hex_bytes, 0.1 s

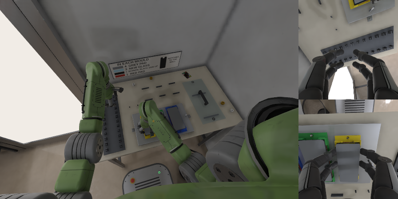R -4 792 285, 0 100 0, -97 0 -25, 55, tips 18 -35 146, 18 35 146, -18 35 146, -18 -35 146. L -220 659 398, 0 100 0, -9 0 -100, 22, tips 18 19 146, 18 -19 146, -18 -19 146, -18 20 147. Base. Head -15 58. Camera 829, 0 85 53, 100 0 0

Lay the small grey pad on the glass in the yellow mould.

80080180B80D806801AEE800800800800800800800800800800800800800800800800800800D37800800800800800800800800800800800800800800800800800
